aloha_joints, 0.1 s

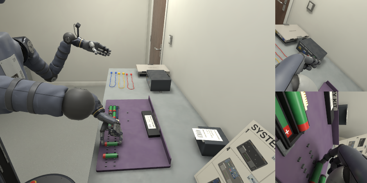R joints 81 13 -117 100 43 -110 86, 488 -146 29, -8 -70 -70, 99 -12 0, 39, tips 15 10 124, 15 84 125, 6 44 70, -10 40 62, -21 39 56. L joints 7 42 32 135 56 -80 86, 482 340 327, 60 -69 -41, -73 -68 8, 96, tips 15 12 123, 21 -106 124, 4 -106 125, -13 -107 122, -28 -104 102. Torso joints 738. Camera 459 -713 566, 22 87 -44, 97 -22 4
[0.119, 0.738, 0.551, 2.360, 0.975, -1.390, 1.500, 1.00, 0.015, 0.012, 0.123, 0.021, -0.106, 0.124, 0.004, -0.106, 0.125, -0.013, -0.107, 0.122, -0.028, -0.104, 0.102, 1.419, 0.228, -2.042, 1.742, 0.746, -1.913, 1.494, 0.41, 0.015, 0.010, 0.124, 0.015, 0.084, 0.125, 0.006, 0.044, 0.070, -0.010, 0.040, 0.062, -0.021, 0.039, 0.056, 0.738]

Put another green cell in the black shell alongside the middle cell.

[0.123, 0.741, 0.552, 2.360, 0.978, -1.393, 1.502, 1.00, 0.015, 0.012, 0.123, 0.021, -0.106, 0.124, 0.004, -0.106, 0.125, -0.013, -0.107, 0.122, -0.028, -0.104, 0.102, 1.467, 0.219, -2.065, 1.763, 0.794, -1.904, 1.515, 0.25, 0.017, 0.028, 0.122, 0.016, 0.067, 0.124, 0.006, 0.044, 0.067, -0.010, 0.040, 0.059, -0.020, 0.040, 0.055, 0.737]
